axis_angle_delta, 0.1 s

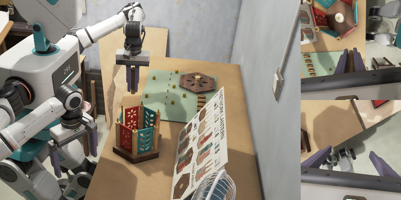R 319 -299 148, 0 0 -100, -50 -87 0, 128. L 378 112 204, 0 0 -100, -98 -21 0, 17. Base. Camera 735 -1008 948, -20 80 -56, 96 27 4

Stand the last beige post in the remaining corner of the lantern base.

right position: 0.0 0.0 0.0; rotation: 0.97 -0.25 -0.02 0.1
left position: -0.6 -5.3 1.1; rotation: -0.16 0.02 -0.99 3.0; gripper: 0.0
base: 0.0 0.0 0.0
